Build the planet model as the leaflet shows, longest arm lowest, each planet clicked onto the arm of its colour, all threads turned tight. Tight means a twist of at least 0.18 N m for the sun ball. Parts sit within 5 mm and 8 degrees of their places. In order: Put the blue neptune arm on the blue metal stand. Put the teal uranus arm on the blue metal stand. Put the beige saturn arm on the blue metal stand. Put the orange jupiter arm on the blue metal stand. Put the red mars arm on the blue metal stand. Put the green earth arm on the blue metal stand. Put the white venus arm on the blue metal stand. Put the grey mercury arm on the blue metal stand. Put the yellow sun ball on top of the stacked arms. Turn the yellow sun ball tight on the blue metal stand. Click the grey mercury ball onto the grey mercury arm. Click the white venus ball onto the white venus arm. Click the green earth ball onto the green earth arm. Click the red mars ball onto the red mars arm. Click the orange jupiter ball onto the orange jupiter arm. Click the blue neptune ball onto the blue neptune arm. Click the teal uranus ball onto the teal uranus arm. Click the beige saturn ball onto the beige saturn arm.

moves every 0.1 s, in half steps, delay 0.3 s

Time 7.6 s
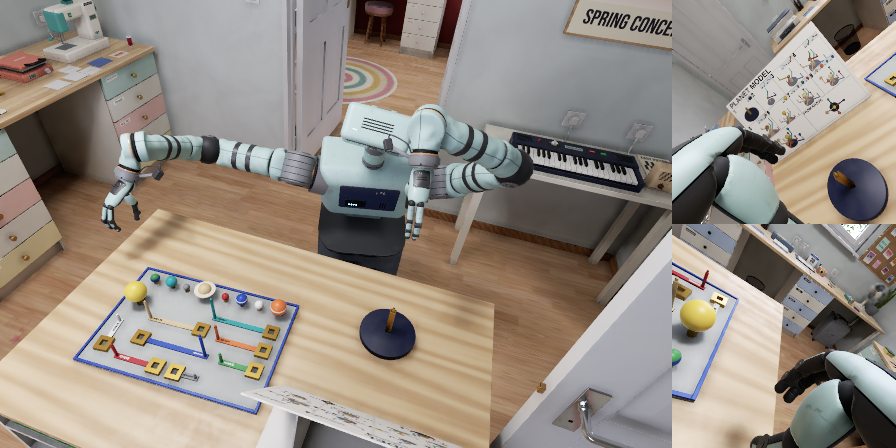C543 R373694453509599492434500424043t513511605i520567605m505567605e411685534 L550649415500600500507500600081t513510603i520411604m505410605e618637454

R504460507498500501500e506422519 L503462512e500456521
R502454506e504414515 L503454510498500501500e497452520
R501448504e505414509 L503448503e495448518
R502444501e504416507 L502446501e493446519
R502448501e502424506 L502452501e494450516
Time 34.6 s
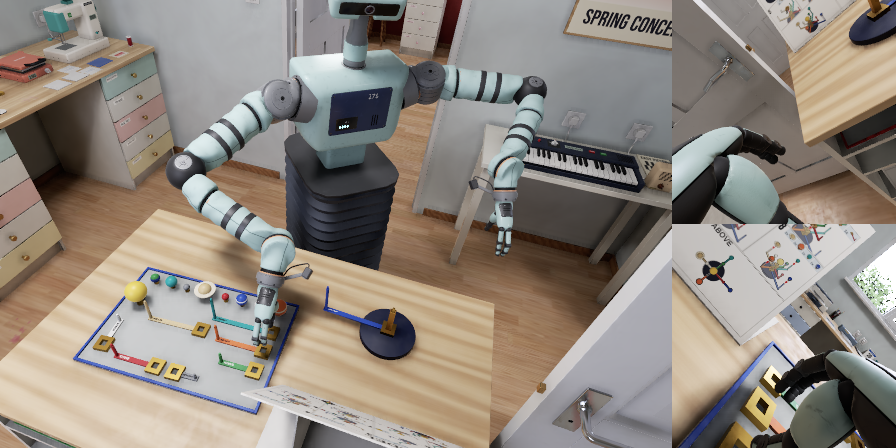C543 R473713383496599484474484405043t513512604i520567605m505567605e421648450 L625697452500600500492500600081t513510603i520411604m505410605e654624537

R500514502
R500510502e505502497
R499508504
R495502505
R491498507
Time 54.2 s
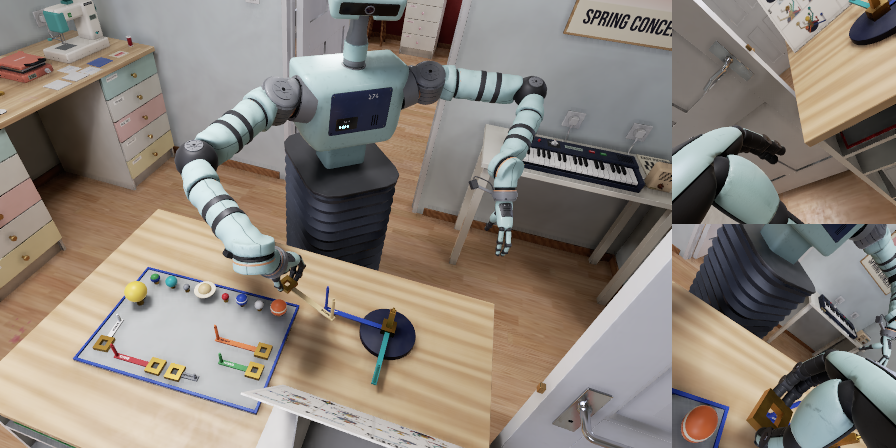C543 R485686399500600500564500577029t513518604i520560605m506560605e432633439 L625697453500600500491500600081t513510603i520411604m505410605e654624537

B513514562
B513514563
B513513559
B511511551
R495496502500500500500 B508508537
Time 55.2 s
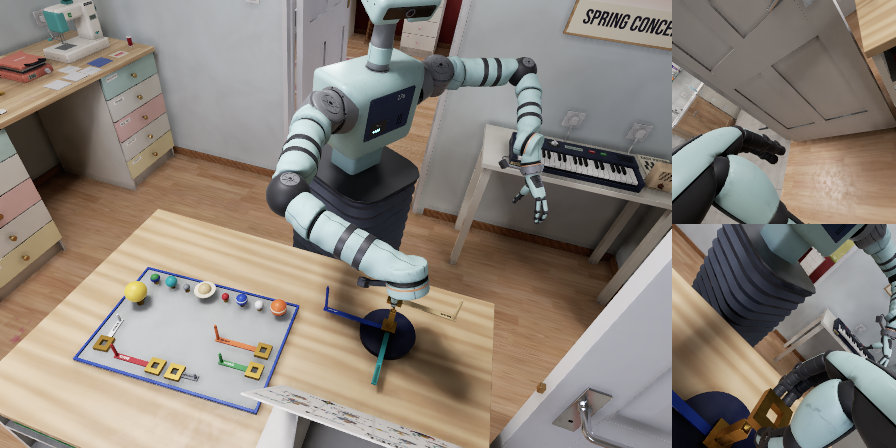C543 R546686391500600500536500593029t513518604i520560605m506560605e483632412 L662698488500600500460500591081t513510603i520411604m505410605e661624577

hold
hold
hold
hold
R496498503
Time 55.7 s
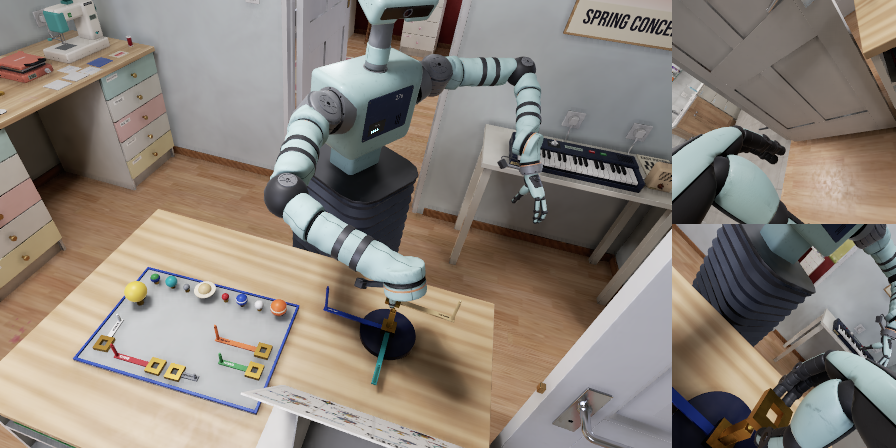C543 R545686391500600500536500593029t513518604i520560605m506560605e483633412 L661697487500600500460500591081t513510603i520411604m505410605e661624577

R501508503500498500500
R505516503
R505518503500498500500
R504514502498498499500
R501506503498498499500
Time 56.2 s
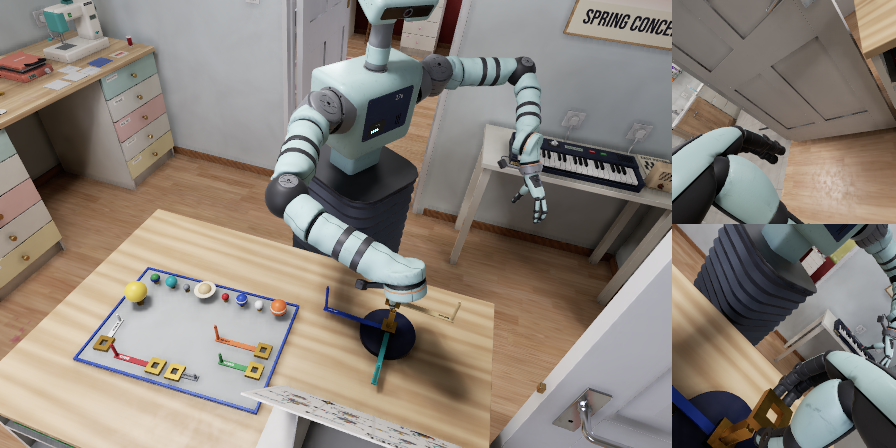C543 R545687391500600500535500594029t513518604i520560605m506560605e483633412 L661697487500600500460500592081t513510603i520411604m505410605e661624577

hold
hold
hold
hold
hold
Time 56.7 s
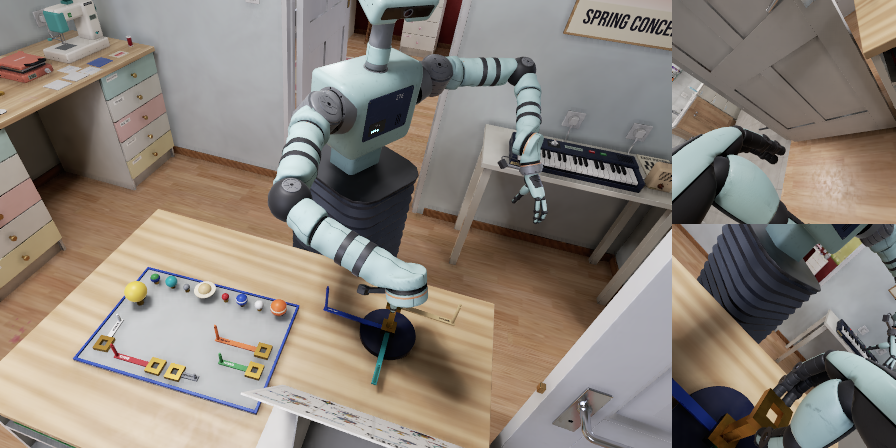C543 R546690391500600500534500594029t513518604i520560605m506560605e485635412 L661697487500600500460500592081t513510603i520411604m505410605e661624577

hold
R501498503
hold
R499496502
hold
R499496502
R499504502
R498518504499498497500
R498524504
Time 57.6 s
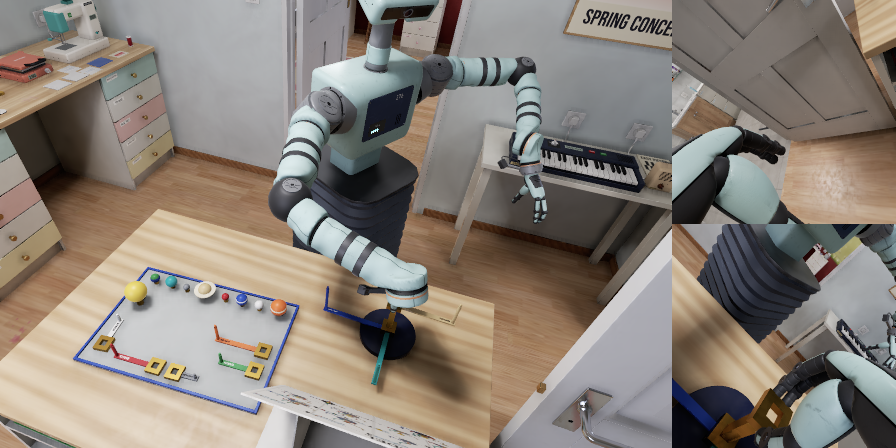C543 R547691391500600500534500594029t513518604i520560605m506560605e485635412 L661697487500600500460500592081t513510603i520411604m505410605e661624577

R498522504498500499500
R499518502
R499516502
R501510503
R499504502
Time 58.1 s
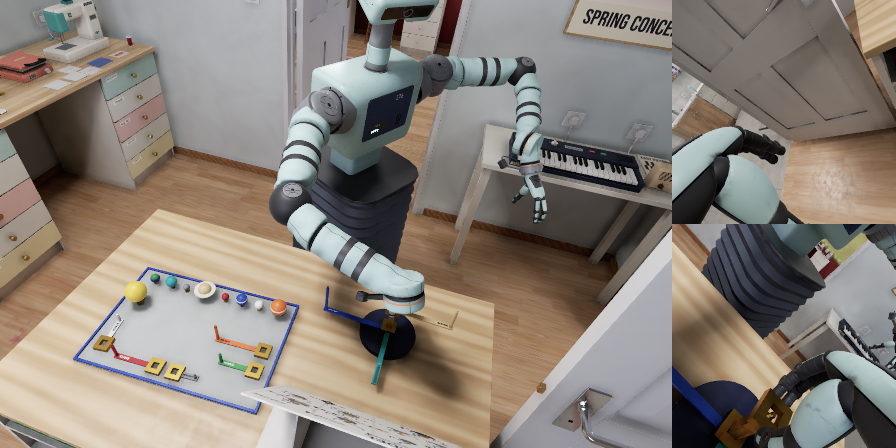C543 R546696391501600499533500594029t513518604i520560605m506560605e485638412 L661697487500600500460500592081t513510603i520411604m505410605e661624577

hold
hold
R499512502
R499530502t502519495i500492498m499491498
R497538501
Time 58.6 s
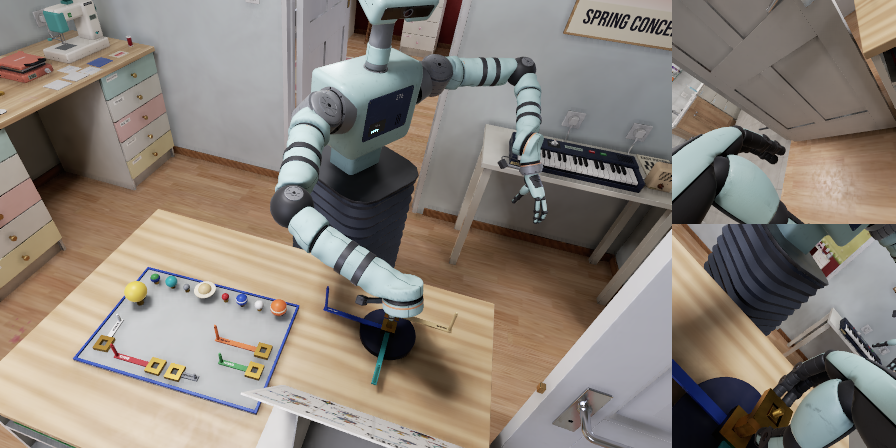C543 R547699391501600499533500594029t513518604i520560605m506560605e486640412 L661697487500600500460500592081t513510603i520411604m505410605e661624577

R499538502
R499534502
R498530504
R498516504
hold
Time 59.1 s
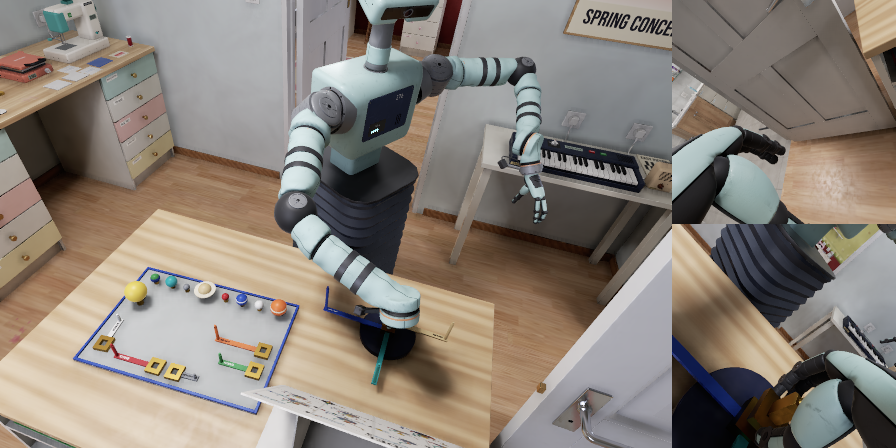C543 R547708391501600500533500594029t513519604i521560605m505560606e488645413 L661697487500600500460500592081t513510603i520411604m505410605e661624577

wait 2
Rt501509498i500496499m500495498 Lt500495501i500508501m500506500
Rt500501500i500499500m500499500 Lt500489501i500514501m500511500
Rt500499500i500501500m500501500 Lt500488501i500514501m500512500
Rt500499500i500502500m500502500 Lt500487500i500511500m500512500
Rt500498500i500503500m500503500 Lt500488500i500509500m500512500
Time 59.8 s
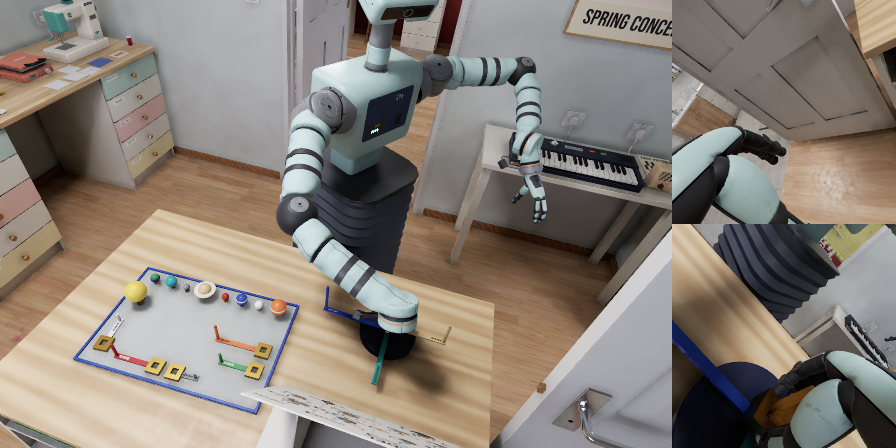C543 R547712391501600499533500594029t513518604i521560605m505560606e488647414 L661697487500600500460500592081t513508604i520415605m505413605e661624577

Rt500498500i500503500m500503500 Lt500495500i500504500m500507500
Rt500494500i500505500m500506500 Lt500494500i500504500m500505500
Rt500496500 Lt500496500m500501500
Ri499503500 Lt501485498i500507499m500506499
Rm500501499 Lt500499500i500501500m500501500
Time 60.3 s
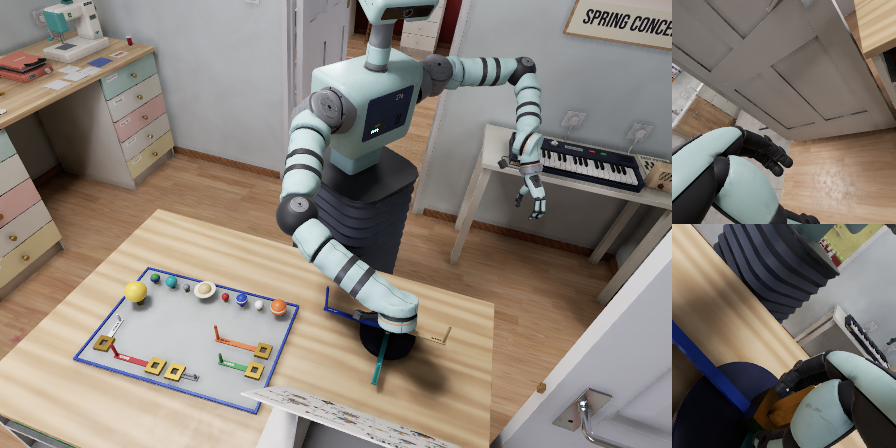C543 R547712391501600499533500594036t513515605i521564605m505564606e488647414 L661697487500600500460500592049t513492605i520431606m505430605e661624577

R499484502 L496490491500498500500m500501500
R499460502 L487476473500496500500
R496436500500504500500 L479458450500494500500t500503500
R490418497500514500500 L470442429500490500500
R484414496500528500500e458446498 L464432415500488500500
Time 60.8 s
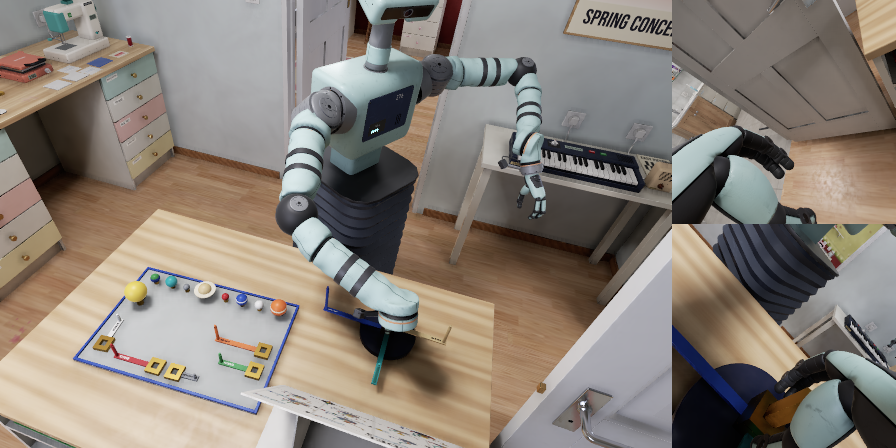C543 R547709391501600499533500594043t513512605i520567605m505568605e488647414 L661696485500600500459500591041t513487604i520434605m505433605e661624576

R473420495503546499500 L462426410498488499500
R467430494503558499500 L462426410498488499500
R465438493500564500500 L461426411500488500500
R465444493500564500500 L461426411500488500500
R465450493503564499500 L464426410499488497500
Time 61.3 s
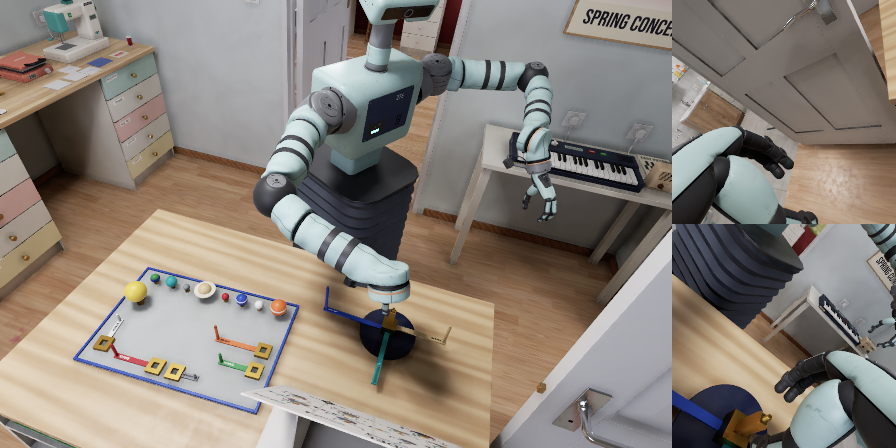C543 R542687390501600499562501578043t513511605i520567605m505568605e473632415 L651678461499600500449500586043t513489604i520433606m505433605e661619552

R465452493503566499500 L464426410498488499500e456462404
R465450493501566498500 L464426410498488499500
R465450493501566498500 L466428411498488499500
R467452494500564500500 L466428411498488499500
R467452494500564500500 L467428414498488499500
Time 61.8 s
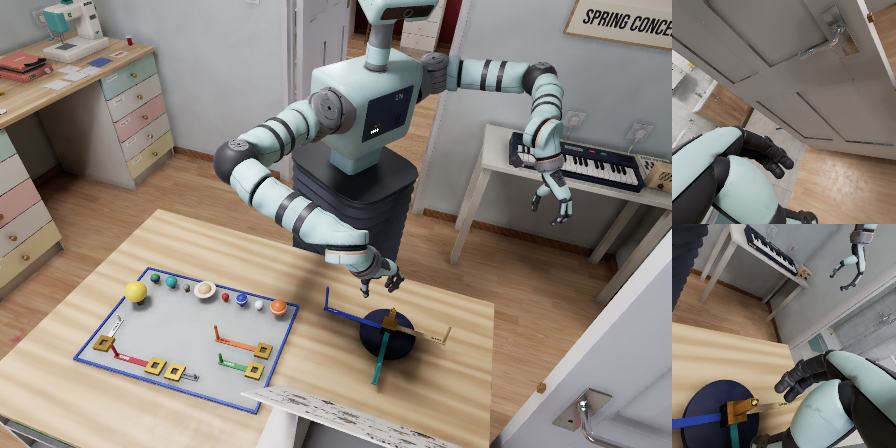C543 R533675387500600499595501532043t513511605i520567605m505568605e458621422 L642660438499600501440499580043t513489604i520433606m505433605e653612531

R467450494500564500500 L468430415496490498500
R467450494500566500500 L472440429496492498500
R467452494501566498500 L481458451496492498500
R467450494501564498500 L491474475
R469450495500564500500 L499488493
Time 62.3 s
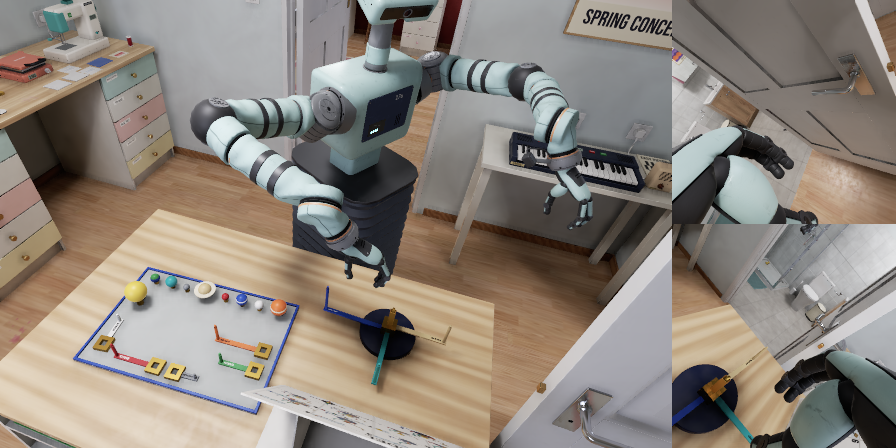C543 R524662384499600499596501470043t513511605i520567605m505568605e446605434 L632641413499600501432499573043t513489604i520433606m505433605e632604506

R472456497500560500500
R477462497500550500500
R481470497500538500500e496496507
R488480498500524500500 L501498503
R493488501500512500500
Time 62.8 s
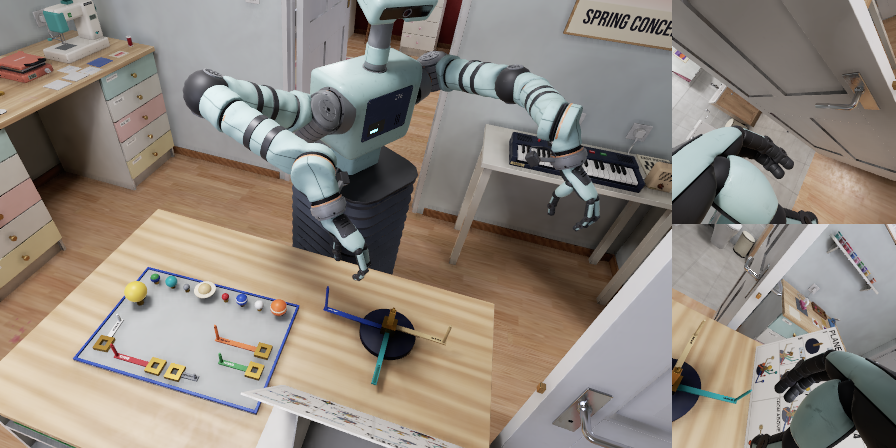C543 R515650382500600500563500422043t513511605i520567605m505568605e442595444 L630637408500600500430500571043t513489604i520433606m505433605e621603499

hold
R500496504500502500500
hold
hold
hold
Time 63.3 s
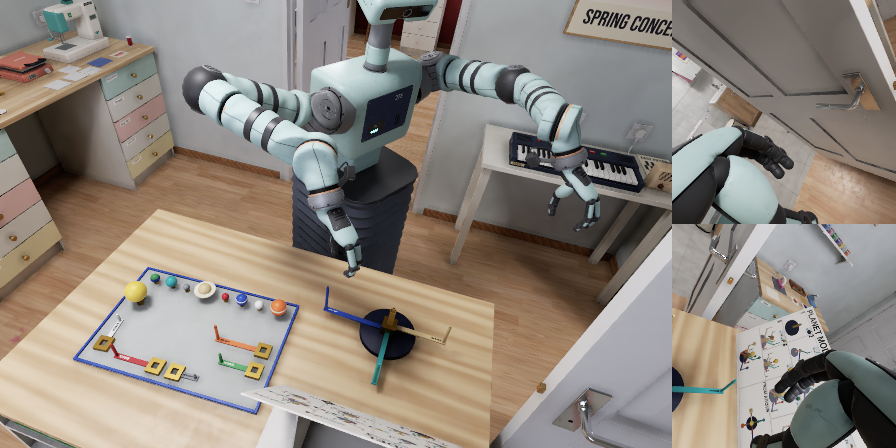C543 R512647381500600500549500413043t513511605i520567605m505568605e442594446 L630637407500600500430500571043t513489604i520433606m505433605e621604499

hold
hold
R502496505 L499496506
hold
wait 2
L500498504
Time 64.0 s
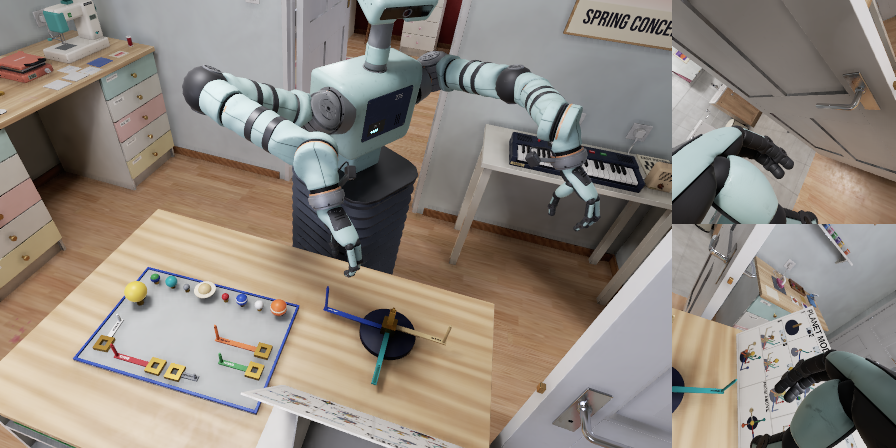C543 R513647381500600500549500413043t513511605i520567605m505568605e442594446 L630637408500600500430500571043t513489604i520433606m505433605e622603499

B500500492
B500500479
B500499465
B500499453
B500499442
B501498434
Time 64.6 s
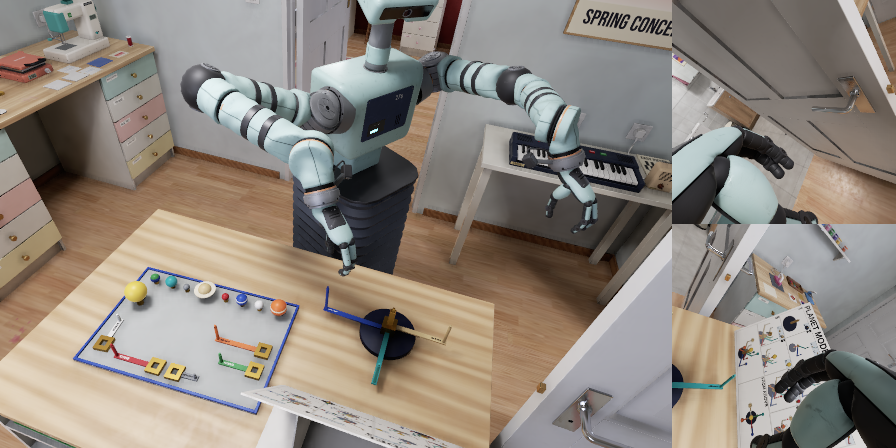C543 R508647382500600500546500411043t513511605i520567605m505568605e439594449 L627637405500600500432500573043t513489604i520433606m505433605e621603496

B501498430
B500498428
B500498430
B500499436
R501496504 B500499445
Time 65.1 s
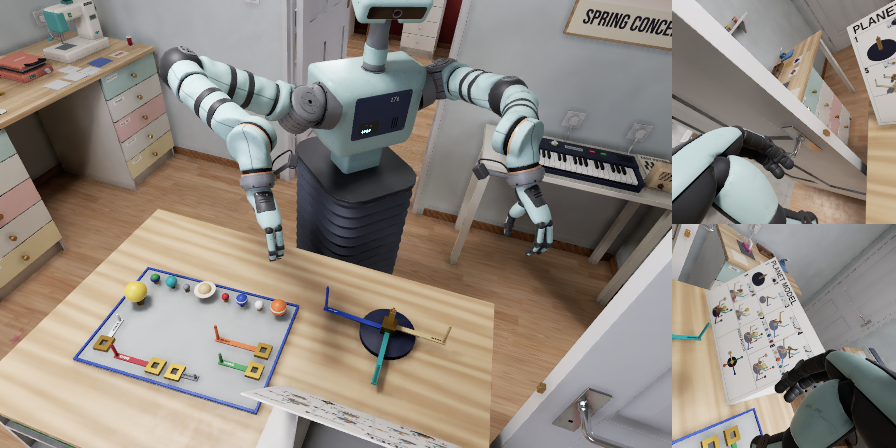C543 R474647391500600500525500403043t513511605i520567605m505568605e422594471 L595637387500600500450500587043t513489604i520433606m505433605e609603477

B500499455
B500499468
B500499483
B501500492
B502500487
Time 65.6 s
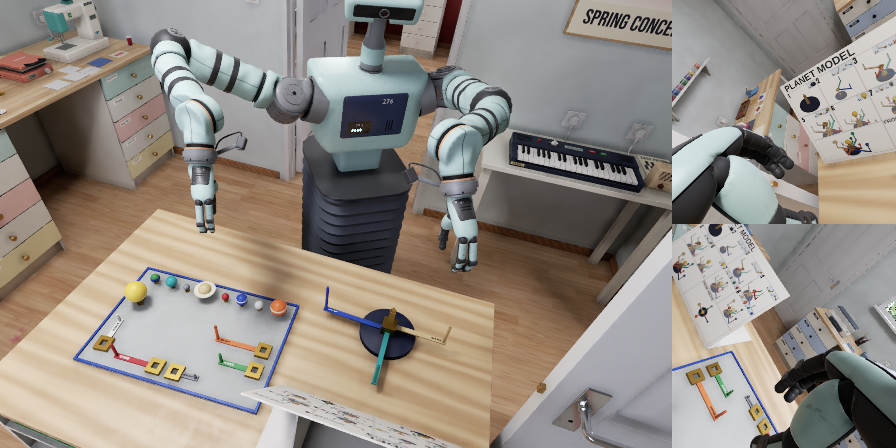C543 R443647408500600500503500400043t513511605i520567605m505568605e410594498 L559637377500600500471500596043t513489604i520433606m505433605e594603461

B503499473
B505498460
B506497448
B507496439
B508496433
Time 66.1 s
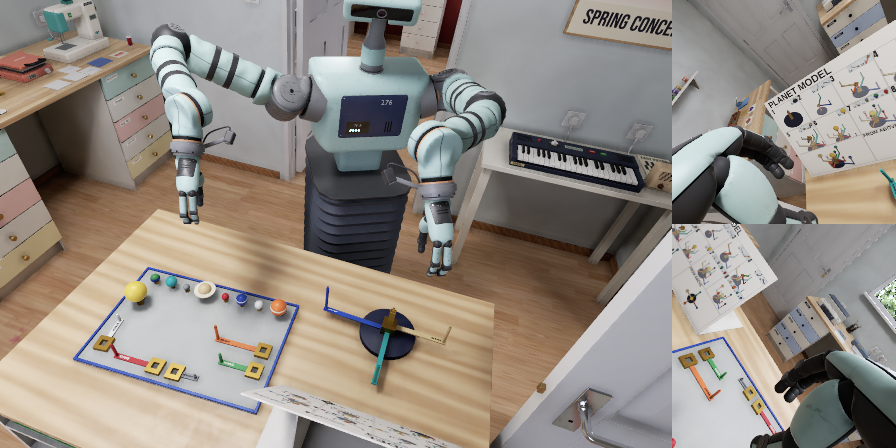C543 R434647414500600500495500400043t513511605i520567605m505568605e408594506 L548637374500600500478500598043t513489604i520433606m505433605e589604456

B508497429
B508497428
B508496432
B508496439
B506497447
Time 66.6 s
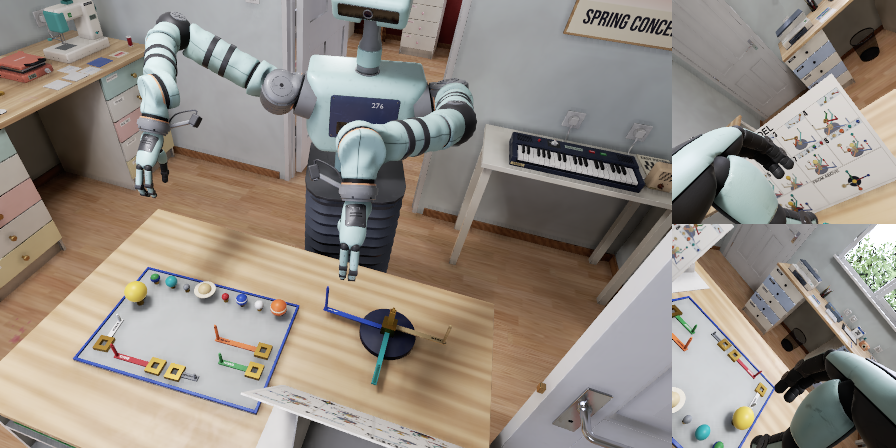C543 R407647436500600500472500404043t513511605i520567605m505568605e404594532 L508637371500600500502500600043t513489604i520433606m505433605e568603441

B505498458
B503499472
B502500486
hold
L507496500500500500500
